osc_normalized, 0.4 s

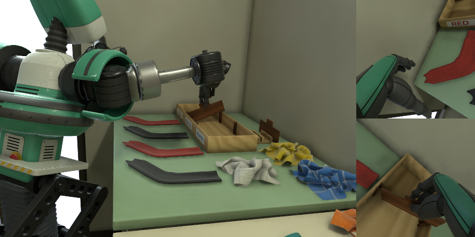R 711 -263 98, 4 4 -100, 73 68 5, 0, tips 13 38 124, 23 53 125, 2 51 124, -10 43 56, -22 42 51. L 531 87 160, 0 0 -100, -100 0 0, 96, tips 15 12 123, 21 -106 124, 4 -106 125, -13 -107 122, -28 -104 102. Base. Camera -527 -700 377, 88 40 -26, 43 -90 4

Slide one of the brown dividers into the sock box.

[0.000, 0.002, 0.056, 0.000, 0.000, 0.000, 1.00, 0.000, 0.000, 0.000, 0.000, 0.000, 0.000, 0.000, 0.000, 0.000, 0.000, 0.000, 0.000, 0.000, 0.000, 0.000, 0.000, 0.000, 0.000, 0.000, 0.000, 0.000, -1.00, 0.000, 0.000, 0.000, 0.000, 0.000, 0.000, 0.000, 0.000, 0.000, 0.000, 0.000, 0.000, 0.000, 0.000, 0.000, 0.000, 0.000, 0.000]
